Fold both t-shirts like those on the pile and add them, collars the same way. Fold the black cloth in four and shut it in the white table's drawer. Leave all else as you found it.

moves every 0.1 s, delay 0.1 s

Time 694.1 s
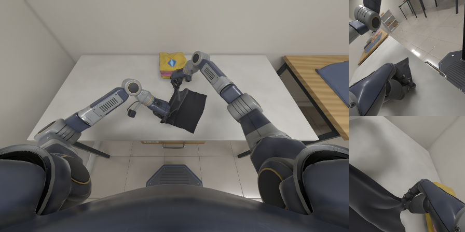C560 R500645381500600500405500531000t515541625i523551626m507551626r488547622l472549610e562596309 L482645323502600499402503518000t511455622i522452625m501450626r487453622l473451609e398602282 E500560

R488506501500499500500 L491507498500498501500
R488506500501498500500 L492507498
R488507500501498501500 L492507498500499501500
R488507500 L491507499500498501500
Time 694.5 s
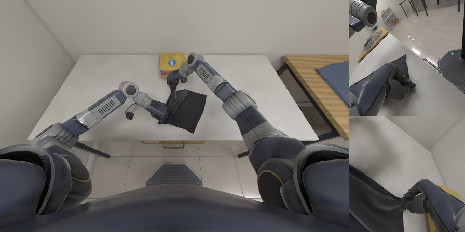C560 R495647382500600500405500530000t515541625i523551626m507551626r488547622l472549610e559595310 L479647323501600499401502516000t511455622i522452625m501450626r487453622l473451609e397603279 E500560

R489506500500499500500 L491507499
R490506500500498500500 L492506499500499501500
R493503499 L496504499500499501500
R498500499
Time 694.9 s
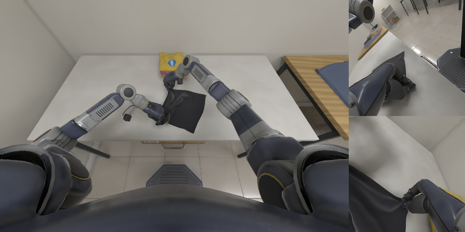C560 R490651382500600499404500527000t515541625i523551626m507551626r488547622l472549610e553594311 L475651323500600499401500514000t511455622i522452625m501450626r487453622l473451609e395604276 E500560

hold
L501499498
L499499498
R497500498501501501500 L494499499
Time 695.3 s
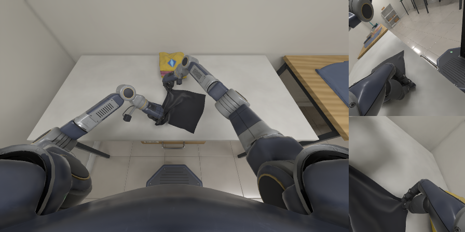C560 R489651382500600500404500527000t515541625i523551626m507551626r488547622l472549610e552594311 L475651323500600499401500513000t511455622i522452625m501450626r487453622l473451609e395605276 E500560

R493500498502502502500 L490500499
R492499498502503503500 L488500498
R492499498501503503500 L487500498
R492499498501502503500 L487500499e494496494
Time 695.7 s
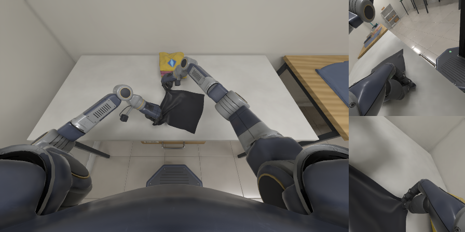C560 R486651382497600501405497530000t515541625i523551626m507550626r488547622l472549610e553596310 L471651323500600499401500513000t511455622i522452625m501450626r487453622l473451609e394605273 E500560

R492499499502502503500 L487500499
R492500499502503503500 L487500499
R492500498501503503500 L487500499
R492499498501502503500 L487499499
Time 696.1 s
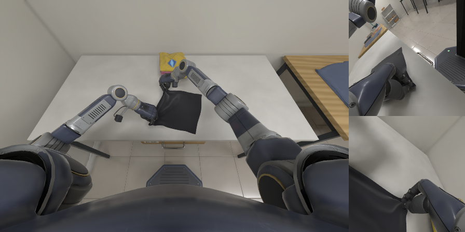C560 R482651382493600503406492533000t515541625i523551626m507550626r488547622l472549610e552598309 L465652322500600499401500514000t511455622i522452625m501450626r487452622l473451609e392604270 E500560

R492499498502502503500 L487499499
R492499499502503503500 L486500499501500500500
R493500499502503503500 L486500499
R492500498502502503500 L487500498
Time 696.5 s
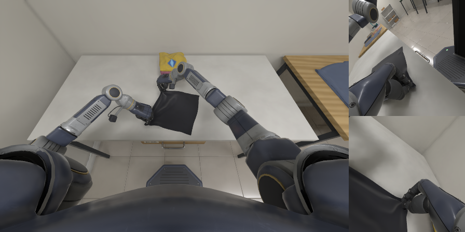C560 R478651382488599505408487537000t515541625i523551626m507550626r488547622l472549610e552600307 L458652323500600500401500514000t511455622i522452625m501449626r487452622l473451609e390604266 E500560

R493499499501502503500 L488500498
R496499499501502502500 L493499499
L498499499
hold
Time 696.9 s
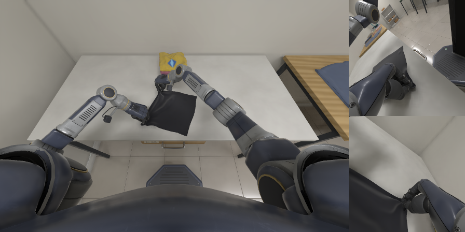C560 R475652381485599507410483540000t515541625i523551626m507550626r488547622l472549610e552601307 L454652323501600500401501514000t511455622i522452625m501449626r487452622l473451609e389604264 E500560

hold
Ri496480491 Lt508472485i497518491
Rt503525488i497489495m498496497r499506501l499505500 Lt506483492i498509496m503505496r500495500l498494501
R501498500t501500497i499507500m498510500r499516501l498515501 L500499499t504506500i499491500m502491499r500488500l497485502
Rt500483499i500519499m499518500r499523500l499522501 Lt503522503i500481501m501484499r499479500l499478501
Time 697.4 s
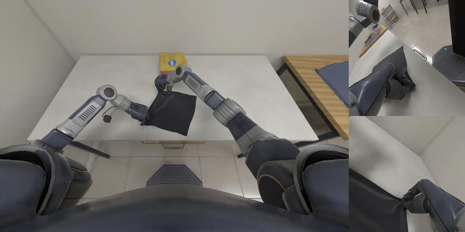C560 R475652381484599507410483540000t515541625i522551626m506550626r487548622l472550610e552602306 L454652323501600500401500514000t512455622i521452625m501448626r487451622l472450609e389604264 E500560

Rt501478500i499518500m499515500r500517499l501519499 Lt504526503i500476500m501481500r501484500l501484500
Ri499516499m499514500r501510499 L501499499t503522502i500481500m501486500r501492499
Rt500492500i499506500m499507500r501504499l502505499 Lt501508500i500492500m501494500r501494499l501495499
Lt500501500i500499500
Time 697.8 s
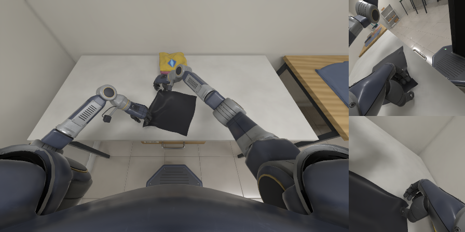C560 R475651382485599507410483540035t515521625i521572625m504570625r487571622l472573609e552601307 L454652322500600500401500514037t516480624i521427625m504428626r488432622l472429610e389604264 E500560

Lt499498500
hold
Rt500501500
hold
L501498499
R501498498
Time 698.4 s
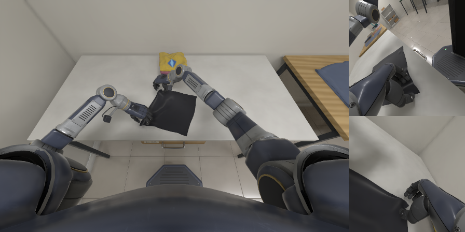C560 R475651381485599507410483540036t515522624i521572626m504572625r488572621l473575609e552601307 L454652322500600500401500514036t515479624i521428625m504428626r488427621l472426610e389604264 E500560

hold
R501498499 L501498499
hold
R501498499
